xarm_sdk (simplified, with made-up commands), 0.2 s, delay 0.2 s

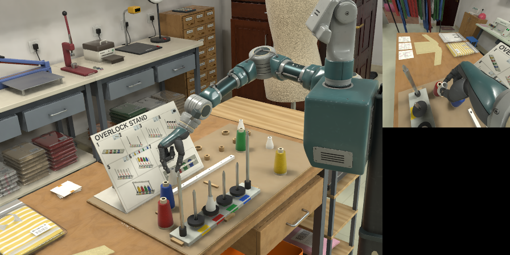R 534 115 212, -23 35 -91, 83 56 1, 5, tips 16 33 124, 16 60 125, 7 45 62, -10 42 56, -22 42 51. Base. Camera -174 1250 941, 44 -80 -40, -89 -46 -6
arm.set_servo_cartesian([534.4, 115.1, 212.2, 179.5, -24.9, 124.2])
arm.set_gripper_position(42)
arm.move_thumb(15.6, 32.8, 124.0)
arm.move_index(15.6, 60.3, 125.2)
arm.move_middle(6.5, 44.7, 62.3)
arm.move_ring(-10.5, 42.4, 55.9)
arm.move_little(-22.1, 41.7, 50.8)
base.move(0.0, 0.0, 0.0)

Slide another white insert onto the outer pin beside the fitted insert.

arm.set_servo_cartesian([468.7, 109.1, 222.3, 179.9, -25.3, 129.7])
arm.set_gripper_position(0)
arm.move_thumb(17.1, 45.9, 119.9)
arm.move_index(17.4, 48.3, 121.2)
arm.move_middle(6.5, 44.8, 62.2)
arm.move_ring(-10.7, 42.7, 55.6)
arm.move_little(-21.7, 41.6, 50.8)
base.move(0.0, 0.1, 0.0)
